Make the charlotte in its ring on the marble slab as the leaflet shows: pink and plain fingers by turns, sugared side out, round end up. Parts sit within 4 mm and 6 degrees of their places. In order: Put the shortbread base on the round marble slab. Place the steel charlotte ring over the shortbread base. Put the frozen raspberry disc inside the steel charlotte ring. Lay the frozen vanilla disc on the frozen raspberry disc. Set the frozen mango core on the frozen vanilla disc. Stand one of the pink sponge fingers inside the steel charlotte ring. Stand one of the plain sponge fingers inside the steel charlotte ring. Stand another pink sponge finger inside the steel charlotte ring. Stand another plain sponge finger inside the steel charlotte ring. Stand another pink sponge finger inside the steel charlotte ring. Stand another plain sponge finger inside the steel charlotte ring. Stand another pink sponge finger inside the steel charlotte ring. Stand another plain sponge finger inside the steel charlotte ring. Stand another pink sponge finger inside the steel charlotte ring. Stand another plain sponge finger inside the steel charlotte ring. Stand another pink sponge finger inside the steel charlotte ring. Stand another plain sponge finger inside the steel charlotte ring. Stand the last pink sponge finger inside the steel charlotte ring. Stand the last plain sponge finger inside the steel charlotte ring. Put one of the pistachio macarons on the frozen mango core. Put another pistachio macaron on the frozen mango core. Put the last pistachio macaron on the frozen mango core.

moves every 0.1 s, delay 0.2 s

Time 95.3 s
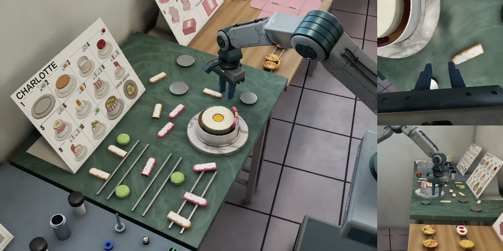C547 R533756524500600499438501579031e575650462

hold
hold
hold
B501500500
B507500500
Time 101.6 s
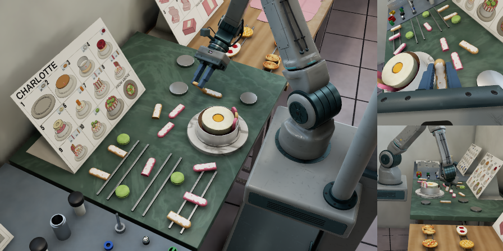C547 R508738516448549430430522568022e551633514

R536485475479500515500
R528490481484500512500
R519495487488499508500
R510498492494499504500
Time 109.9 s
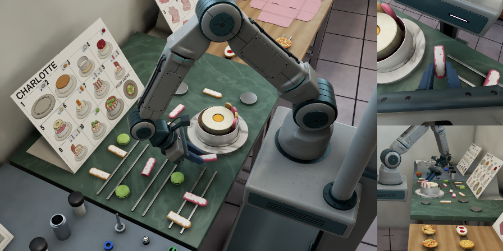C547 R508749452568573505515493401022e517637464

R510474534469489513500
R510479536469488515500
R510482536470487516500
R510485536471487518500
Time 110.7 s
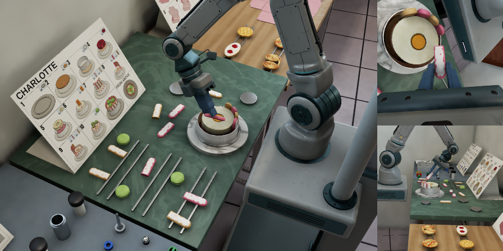C547 R517731479539582459559443442022e551619487

R509494538478488528500
R509497536481489528500
R508500532484490526500
R506504524489493520500
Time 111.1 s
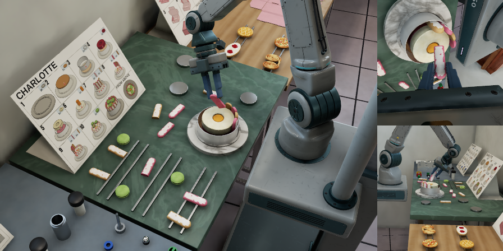C547 R521728494517576438586457471022e562620497

R503507517493496514500
R502506507497498508500
R501502502499499503500
R500500500
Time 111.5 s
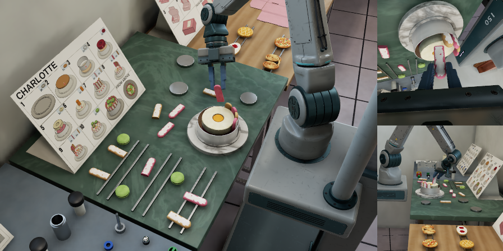C547 R524730503504569428596478484022e568624508

hold
hold
hold
hold
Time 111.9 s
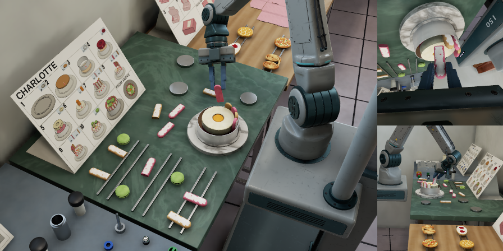C547 R524730503503569428597479484022e568625509

R501505499499501500500
R501510499499503500500
R502515498499503500500
R501517498500503500500
R501516499500502500500
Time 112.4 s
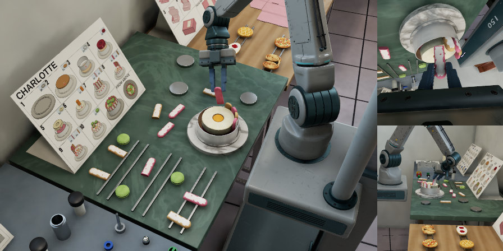C547 R524733503502569427596479482022e568626511

R501514501
R501516501500501500500
R500519500500502500500
R500517500
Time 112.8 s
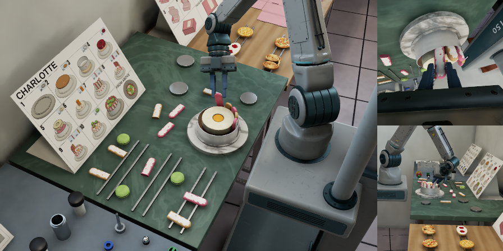C547 R524739503500568427596479480022e567628515

R501512499
R501506499
hold
hold
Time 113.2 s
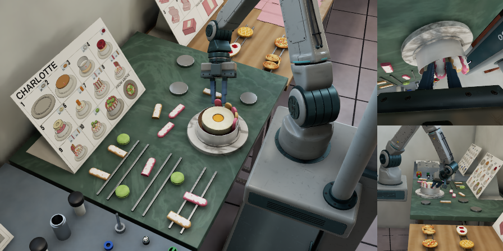C547 R525746502499568427595479479022e566632519

R500500500
R500500500500500500504
hold
hold
hold
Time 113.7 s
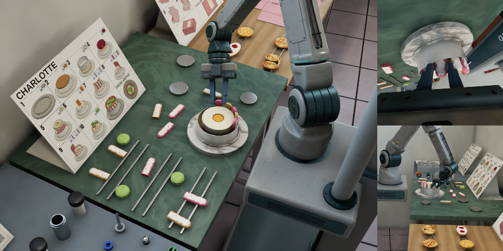C547 R525746502499568427595479479026e566632519

R500498500
R501495500
R502494500
R503495499
R504496499
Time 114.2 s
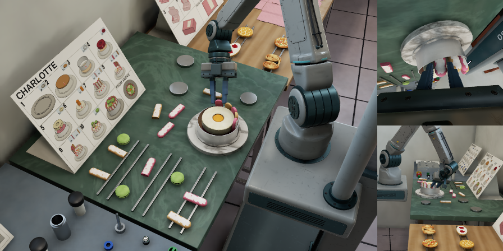C547 R525745502499568427595479479026e566632519

R504495499
R503489499
R501483499500500499500
R496482497501502496500
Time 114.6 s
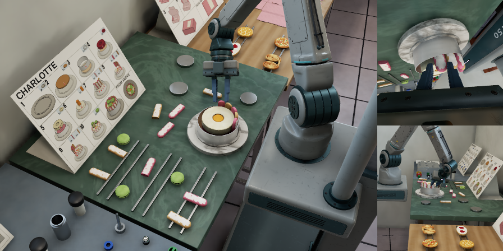C547 R526743502499568427595479479026e568630517

R488486495502504492500
R477494491504507484500
R466501487506511477505
R458507482509515473500
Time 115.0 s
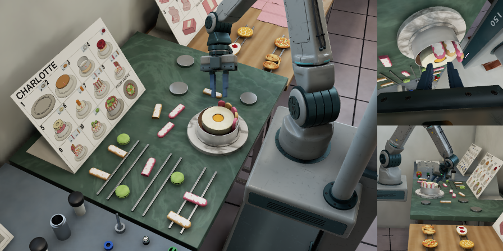C547 R523736501501570428593472474026e567626511

R454509480511517471500
R452510480513519471500
R450511481515520472500
R450512481517521474500
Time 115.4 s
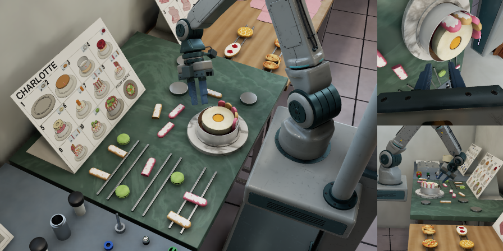C547 R506739494515575436568445452031e552628507

R450512480518522476500
R449512479519523478500
R448513480520523479500
R447514480521524481500
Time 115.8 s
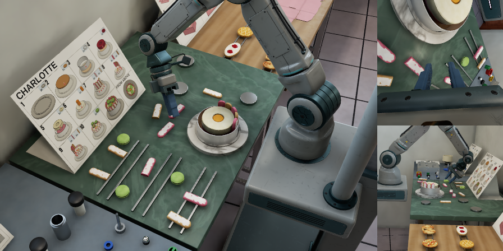C547 R486744487527581448528442424031e533635499

R447514480522525483500
R447514479523526486500
R447515480523527488500
R449516481521526491500
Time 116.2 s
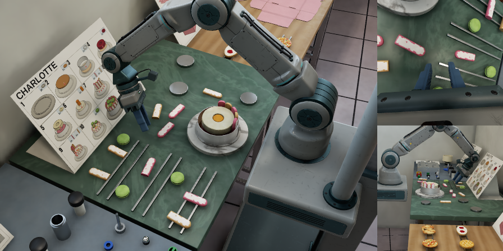C547 R464749479534586463487465407031e515645487

R455515484518523493500
R467514488514517496500
R478511493509512498500
R489507497504507500500
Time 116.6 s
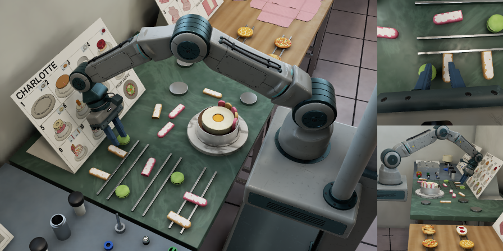C547 R444755472536590476453495412031e501660473

hold
R500500501500500500500
hold
hold
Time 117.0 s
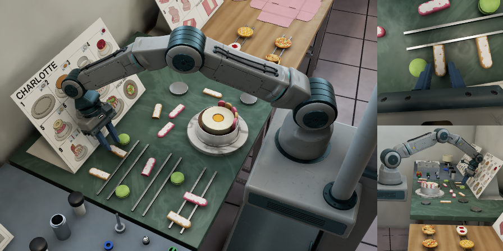C547 R440757470534591478446501416031e498666470

R501507500
R500513500
R500515500
R500510501
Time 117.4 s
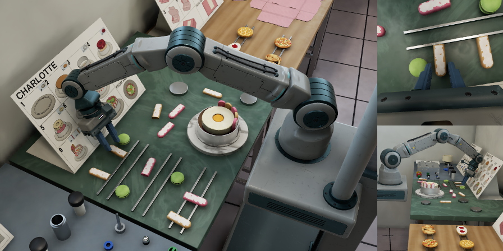C547 R440759470535591479446501416031e498666470

R501505501
hold
hold
R500500500500500500490
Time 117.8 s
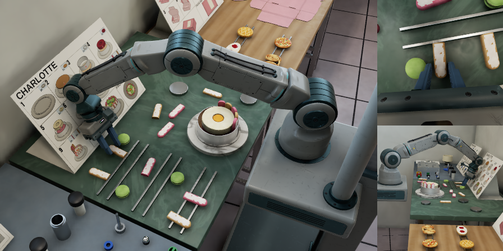C547 R440763471535591478446501416031e497669470

hold
hold
hold
hold
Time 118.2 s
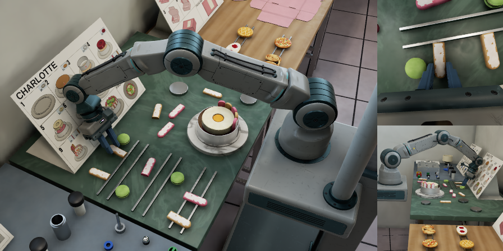C547 R440763471535591478446501416023e496669470

hold
R500492500
R502485500500499500500
R509480503496494500500
R518481507491488500500
R528482513485480501500
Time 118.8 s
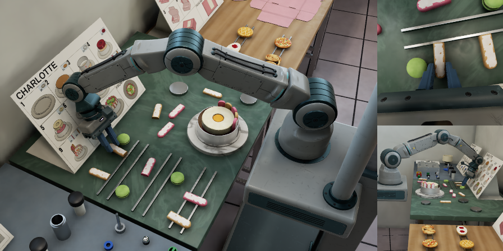C547 R440760471535591479446501416022e497667470

R536482515480475502500
R542482517476471504500
R545482519472470507500
R546482520470470509500
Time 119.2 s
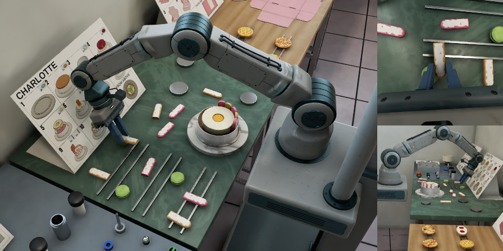C547 R450753475540587471469483406022e503659477

R546482520469471511500
R546483519469472513500
R545483518468474516500
R545484518468476518500
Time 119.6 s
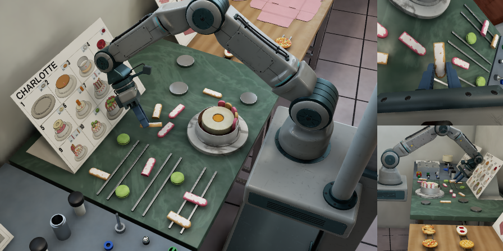C547 R469746482545577455512445417022e513650493

R544484519468478520500
R543485519468479523500
R543485519468481525500
R543486519468483527500
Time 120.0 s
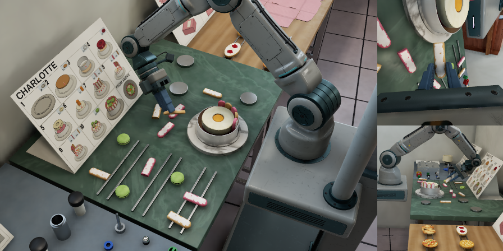C547 R487739489545565439551425458022e527645508

R542486518469485529500
R538488517472487529500
R534490515476490527500
R526494512482493522500
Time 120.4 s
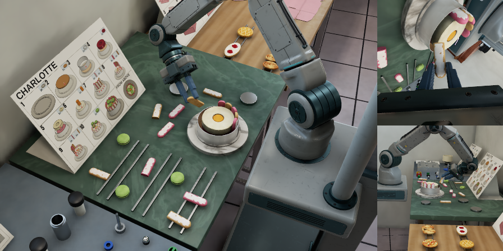C547 R505733496539551423582443505022e544644522

R518497508488496515500
R509499504494498508500
hold
hold
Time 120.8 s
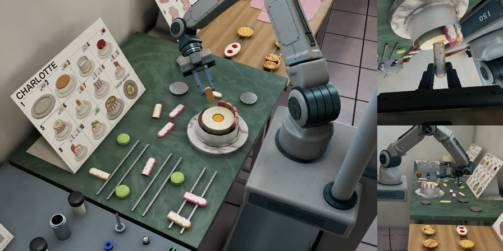C547 R516730501533541415594476525022e557646530

hold
hold
R500505500499501501500
R501511499499502501500
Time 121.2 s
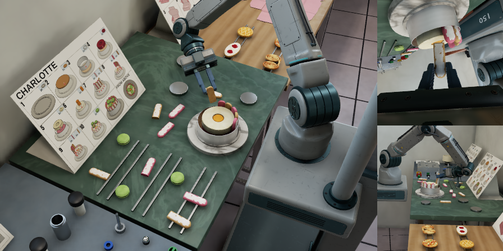C547 R517730501532540414594479526022e558646531

R502516499499503501500e499506505
R502517499500503501500
R501516500500503500500
R500514501
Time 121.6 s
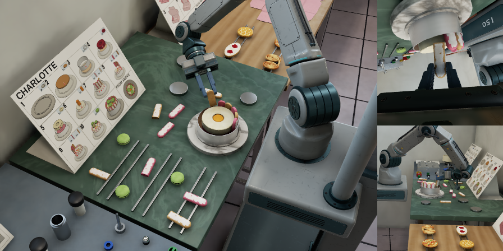C547 R518734501530540413595480524022e558648532

R500516501
R501518500501501500500
R501516500
R501510500500501500500
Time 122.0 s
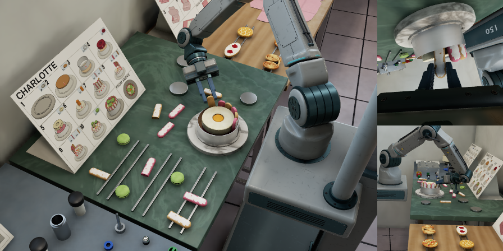C547 R518742501528539412596480521022e557652535

R500505499
hold
R500500500
hold
